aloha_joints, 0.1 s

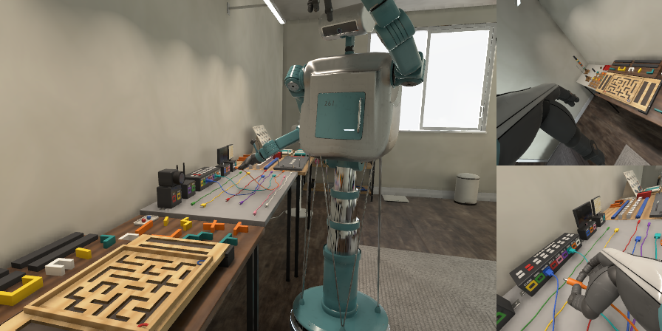R joints -47 -1 27 115 -40 -57 167, 84 -549 111, 59 -55 -59, -76 -63 -17, 1, tips 19 34 106, 19 55 109, 6 45 62. L joints 107 2 -36 55 37 -113 30, 559 99 687, 0 0 -100, -100 0 0, 96, tips 15 12 123, 21 -106 124, 4 -106 125. Torso joints 469. Base. Camera 1432 473 436, -80 -57 -18, -58 82 0
[1.859, 0.031, -0.624, 0.966, 0.643, -1.978, 0.529, 1.00, 0.015, 0.012, 0.123, 0.021, -0.106, 0.124, 0.004, -0.106, 0.125, -0.824, -0.014, 0.463, 2.011, -0.691, -0.999, 2.908, 0.01, 0.019, 0.034, 0.106, 0.019, 0.055, 0.109, 0.006, 0.045, 0.062, 0.469, 0.000, 0.000, 0.000]

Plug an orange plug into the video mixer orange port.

[1.860, 0.030, -0.624, 0.965, 0.643, -1.978, 0.530, 1.00, 0.015, 0.012, 0.123, 0.021, -0.106, 0.124, 0.004, -0.106, 0.125, -0.773, 0.011, 0.557, 1.971, -0.560, -1.086, 2.873, 0.00, 0.020, 0.046, 0.100, 0.021, 0.044, 0.102, 0.006, 0.045, 0.062, 0.469, 0.000, 0.000, 0.000]
